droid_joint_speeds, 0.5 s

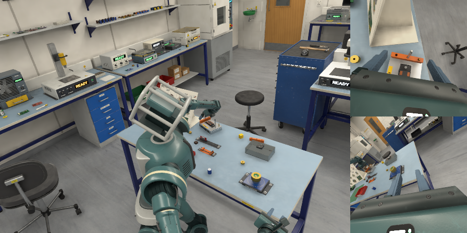R joints 33 68 -44 108 128 -31 136, 495 -196 973, 48 82 -31, 76 -56 -32, 36. L joints 54 83 -80 50 59 -72 -77, 234 832 868, -37 56 -74, 84 54 -1, 106. Torso joints 388. Base. Camera 230 -902 1883, -12 86 -50, 99 7 -12

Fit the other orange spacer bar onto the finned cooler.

[0.00, 0.00, 0.00, 0.00, 0.00, 0.00, 0.00, 0.67, 0.03, 0.05, 0.03, 0.09, -0.03, -0.07, 0.01, 0.03, 0.000, 0.000, 0.000, 0.000]
